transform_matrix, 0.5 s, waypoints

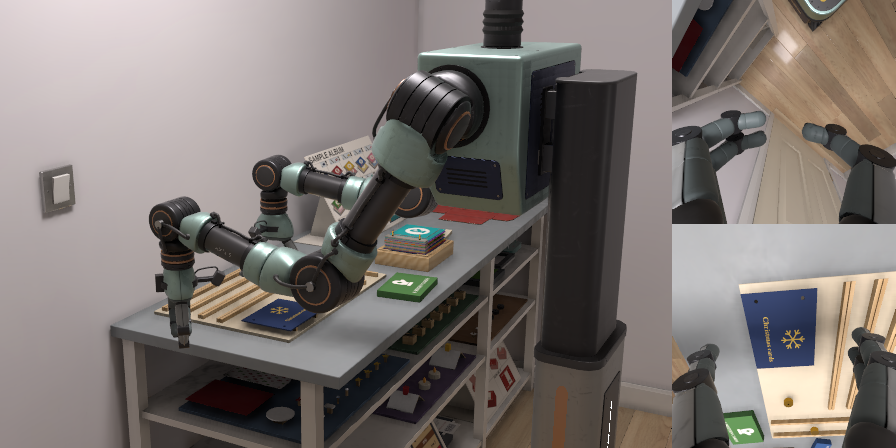R 598 -111 121, 0 0 -100, 100 3 0, 126, tips 0 -81 142, 12 80 143, -12 80 143. L 549 262 112, 0 -1 -100, -70 72 -1, 35, tips 0 27 130, 12 -25 130, -12 -25 131. Base. Camera -456 1394 741, 49 -83 -26, -86 -51 0
right matrix: -0.026 1.000 -0.002 0.598 1.000 0.026 -0.005 -0.111 -0.005 -0.002 -1.000 0.121; gripper: 0.126; thumb: 0.000 -0.081 0.142; index: 0.012 0.080 0.143; middle: -0.012 0.080 0.143
left matrix: -0.718 -0.696 0.002 0.549 -0.696 0.718 -0.011 0.262 0.006 -0.010 -1.000 0.112; gripper: 0.035; thumb: 0.000 0.027 0.130; index: 0.012 -0.025 0.130; middle: -0.012 -0.025 0.131
base: 0.000 0.000 0.000

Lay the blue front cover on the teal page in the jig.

right matrix: -0.026 1.000 -0.003 0.599 1.000 0.026 0.001 -0.116 0.001 -0.003 -1.000 0.120; thumb: 0.000 -0.081 0.143; middle: -0.012 0.080 0.144
left matrix: -0.718 -0.696 0.001 0.550 -0.696 0.718 -0.004 0.258 0.002 -0.003 -1.000 0.112; middle: -0.012 -0.026 0.131
base: 0.001 -0.002 -0.002
